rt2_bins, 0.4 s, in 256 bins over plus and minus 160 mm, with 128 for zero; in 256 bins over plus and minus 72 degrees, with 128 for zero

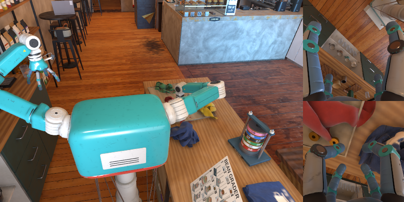R 415 -439 127, 0 0 -100, -93 38 0, 44, tips 0 -29 123, 29 0 123, 0 29 123, -29 0 123. L 333 375 522, 0 0 -100, 0 -100 0, 126, tips 0 73 123, 73 0 123, 0 -73 123, -73 0 123. Base. Camera -685 9 1073, 79 -17 -59, -20 -98 2

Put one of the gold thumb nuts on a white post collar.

0 160 162 103 128 128 131 165 128 128 128 128 128 128 128 128 128 128 128 128 128 128 128 128 128 128 0 128 128 128 128 128 128 128 128 128 128 128 128 128 128 128
